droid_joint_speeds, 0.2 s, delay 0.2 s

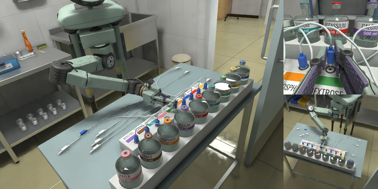R joints 47 107 -109 139 -14 -58 -63, 726 231 99, 83 56 -8, 56 -83 0, 14. Torso joints 584. Base. Camera 1464 -99 666, -82 21 -53, 31 94 -12

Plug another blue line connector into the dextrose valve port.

[-0.02, -0.06, -0.06, -0.01, -0.07, -0.02, -0.01, 1.00, 0.000, 0.000, 0.000, 0.00]
